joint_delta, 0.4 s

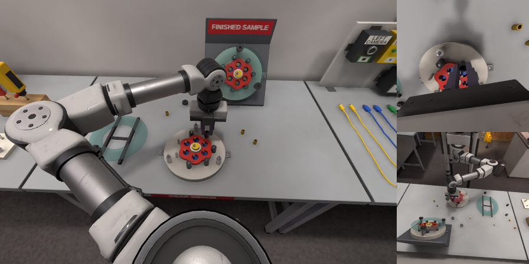R joints -60 98 87 121 82 89 -62, 651 -8 67, 0 0 -100, 1 -100 0, 17. Torso joints 622. Base. Head 3 50. Camera 247 3 549, 64 3 -77, 5 -100 0

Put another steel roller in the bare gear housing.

R500493513502513492499483 B500500500
